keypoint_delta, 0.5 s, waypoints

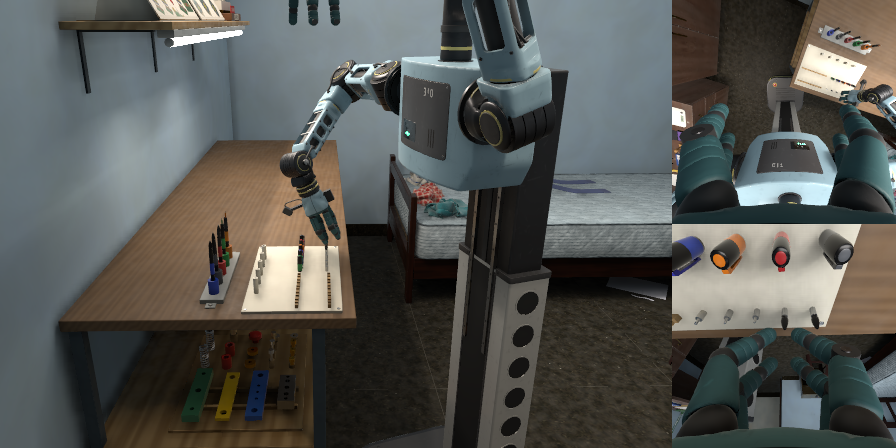R -13 556 1408, 41 91 -1, 1 0 100, 15, tips 19 -15 131, 19 15 131, -19 15 131, -19 -15 131. L -40 -6 1007, 0 100 0, -32 0 95, 112, tips 19 66 131, 19 -66 131, -19 -66 131, -19 66 131. Base. Camera 614, 0 35 94, 100 0 0

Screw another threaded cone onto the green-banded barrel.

R502520499500501498498501507i500500500m500500500r500501500 L501500500 B500499500
